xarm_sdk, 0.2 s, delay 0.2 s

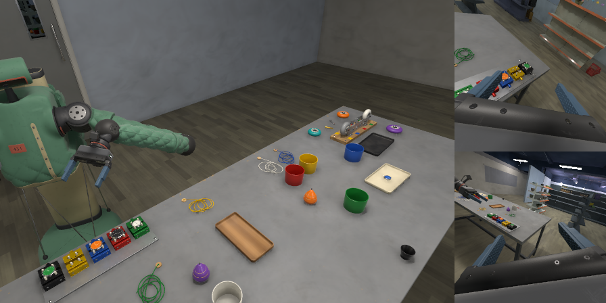R 623 -312 295, 68 73 -7, 68 -59 44, 110. L 688 258 203, 72 -55 -42, -56 -82 11, 110. Base. Camera 1558 427 768, -78 32 -54, 40 91 -4
right.set_servo_cartesian([623.3, -312.1, 295.4, 99.4, -63.7, 128.4])
right.set_gripper_position(850)
left.set_servo_cartesian([688.0, 258.2, 203.2, 165.3, -64.3, -20.9])
left.set_gripper_position(850)
base.move(0.0, 0.0, 0.0)

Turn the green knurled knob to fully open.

right.set_servo_cartesian([623.2, -312.4, 295.5, 99.3, -63.7, 128.5])
left.set_servo_cartesian([700.6, 242.7, 185.0, 166.6, -58.3, -18.1])
